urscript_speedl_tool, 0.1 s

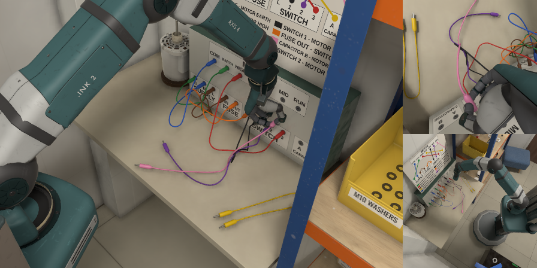R 199 740 799, 69 71 -13, -60 66 46, 0, tips 17 36 105, 19 56 108, 7 45 63. Base. Camera 1717, 1 70 72, 100 -1 0

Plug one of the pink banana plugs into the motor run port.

speedl(in_tool([-0.113, -0.017, 0.068, 0.00, 0.00, 0.00]), a=5)
rq_move(255)
set_thumb([0.000, 0.000, 0.000])
set_index([0.000, 0.000, 0.000])
set_middle([0.000, 0.000, 0.000])
set_base([0.000, 0.000, 0.00])
